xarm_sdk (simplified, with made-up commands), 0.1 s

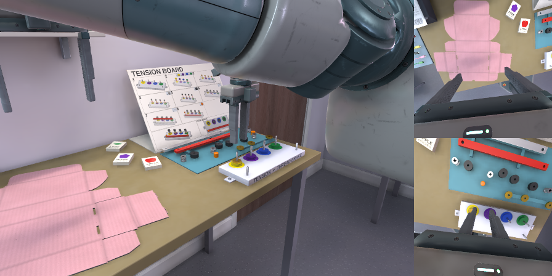R 465 -10 88, 0 0 -100, 17 -99 0, 37. L 471 474 271, 0 0 -100, 0 -100 0, 128. Base. Camera -106 539 380, 75 -56 -35, -60 -80 0
right.set_servo_cartesian([465.4, -10.0, 87.9, 179.8, -0.1, 9.6])
right.set_gripper_position(247)
left.set_servo_cartesian([470.6, 473.9, 270.7, 179.9, 0.1, 0.0])
left.set_gripper_position(850)
base.move(0.0, 0.0, 0.0)

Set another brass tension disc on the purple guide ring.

right.set_servo_cartesian([512.5, -62.6, 82.3, 179.7, 0.0, 9.2])
right.set_gripper_position(267)
left.set_servo_cartesian([471.0, 473.1, 270.7, 180.0, 0.0, 0.0])
